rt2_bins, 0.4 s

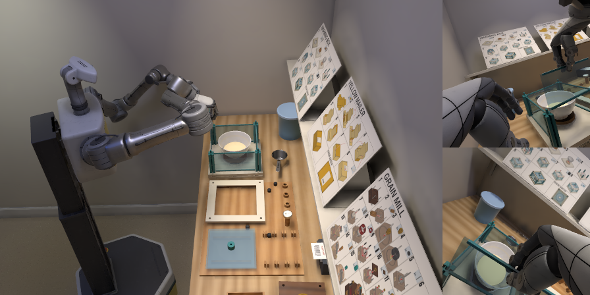R 608 21 276, 8 -4 -100, 92 -37 9, 0, tips 17 42 134, 26 56 135, 7 58 135, -11 46 60. L 588 265 236, 19 -53 -83, -81 40 -44, 40, tips 14 -23 134, 26 -79 135, 7 -79 135, -11 -43 71. Base. Camera 139 -1576 1432, 24 74 -63, 93 -35 -6

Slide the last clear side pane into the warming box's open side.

0 128 126 128 128 128 128 255 127 128 128 128 128 128 128 128 128 128 128 128 128 128 128 128 128 128 157 128 128 128 128 128 128 128 128 128 128 128 128 128 128 128
